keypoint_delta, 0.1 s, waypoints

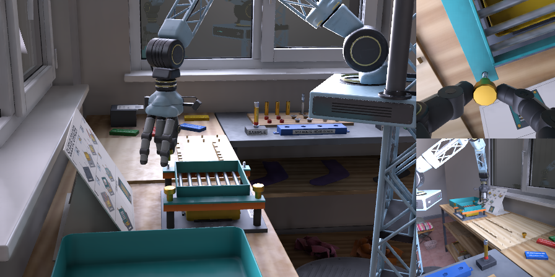R -116 480 1556, 0 100 0, -31 0 -95, 24, tips 0 -25 175, 30 95 176, 0 22 178, -30 95 176. Base. Camera 627, 0 28 96, 100 0 0

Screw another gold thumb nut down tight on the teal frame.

R501511500495499486504499514t500511496i500501500m500482493r500501499 B500500500
